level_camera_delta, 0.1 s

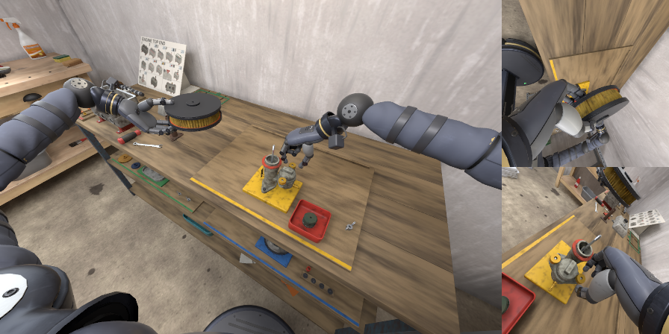R 133 405 410, 0 100 -1, -90 0 43, 20, tips 15 22 124, 15 71 125, 6 43 74, -10 41 66, -21 39 60. L -232 284 506, 98 -16 10, -16 -99 -2, 42, tips 15 -19 124, 21 -76 125, 4 -76 125, -13 -75 122, -28 -72 109. Base. Camera 539, 0 72 69, 100 0 0

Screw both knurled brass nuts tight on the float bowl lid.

R500508499500500500499t500500500i500499500m500500500r500500500l500500500 L500499500500500499485t500478494i500513497m500508498r500503499l501501500 B500500500
